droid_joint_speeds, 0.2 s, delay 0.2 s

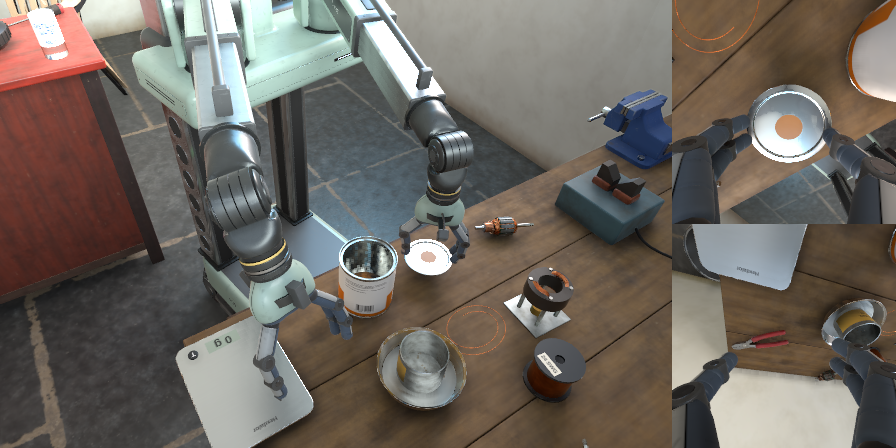R joints 28 91 228 15 -71 -128, 725 -463 192, 42 5 -91, -12 99 0, 103, tips 0 -61 146, 12 60 146, -12 59 147. L joints -23 81 226 -1 -80 63, 640 -77 54, 1 1 -100, -77 -64 -2, 79, tips 0 52 146, 12 -45 147, -12 -44 147. Torso joints 715. Camera 998 -672 776, -53 49 -70, 67 74 1

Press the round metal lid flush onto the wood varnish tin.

[0.00, 0.00, 0.000, 0.00, 0.00, 0.00, 0.18, 0.000, 0.000, 0.000, 0.000, 0.000, 0.000, 0.000, 0.000, 0.000, -0.16, 0.28, 0.017, 0.00, -0.29, 0.16, 0.49, 0.000, -0.010, -0.005, 0.000, 0.010, -0.005, 0.000, 0.005, -0.005, 0.000]
